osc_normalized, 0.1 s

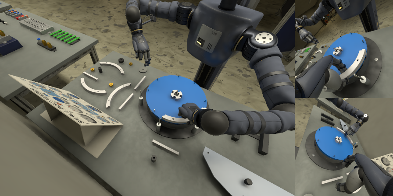R 440 -151 172, 0 0 -100, 26 97 0, 58, tips 15 10 124, 24 83 125, 6 83 125, -10 40 66, -21 39 60. L 485 238 102, -1 -3 -100, 45 89 -3, 17, tips 15 -32 124, 24 -64 125, 6 -63 125, -10 -43 56, -22 -42 51. Base. Camera 812 346 641, -38 -47 -80, -79 61 1

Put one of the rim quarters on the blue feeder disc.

[0.000, 0.000, 0.000, 0.000, 0.000, 0.000, -0.21, 0.000, 0.000, 0.000, 0.000, 0.000, 0.000, 0.000, 0.000, 0.000, 0.000, 0.000, 0.000, 0.000, 0.000, 0.000, 0.000, 0.000, 0.000, 0.000, 0.000, 0.000, 0.53, -0.001, 0.015, 0.001, -0.003, -0.014, 0.001, 0.001, -0.014, 0.002, 0.000, 0.000, 0.000, 0.000, 0.000, 0.000, 0.000, 0.000, 0.000]
